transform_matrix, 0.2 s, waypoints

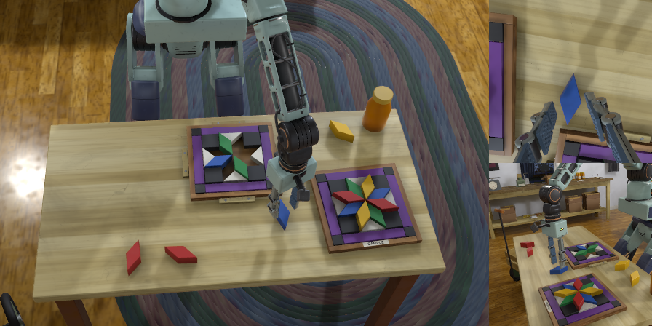R 579 216 59, 0 0 -100, 42 -91 0, 45. Base. Camera 1348 -12 1334, -57 9 -81, 10 99 4
matrix: 0.908 0.418 0.003 0.579 0.418 -0.908 -0.001 0.216 0.002 0.002 -1.000 0.059; gripper: 0.045
base: 0.000 0.000 0.000

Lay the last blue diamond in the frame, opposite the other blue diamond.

matrix: 0.909 0.418 0.003 0.579 0.418 -0.909 -0.001 0.216 0.002 0.002 -1.000 0.050
